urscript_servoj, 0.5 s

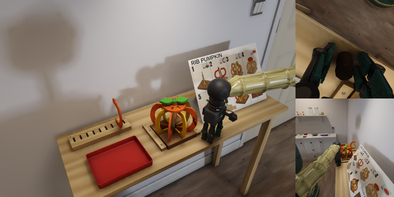R joints 104 48 81 116 99 87 -123, 655 -158 21, 0 0 -100, -17 99 0, 47. Torso joints 441. Camera 194 457 730, 69 -44 -58, -56 -83 -3
servoj([1.8122, 0.8407, 1.4096, 2.0248, 1.7261, 1.5204, -2.1415])
rq_move(148)
set_torso([0.441])

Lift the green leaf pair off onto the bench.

servoj([1.8662, 0.8456, 1.4727, 1.9842, 1.8573, 1.5753, -2.0589])
rq_move(141)
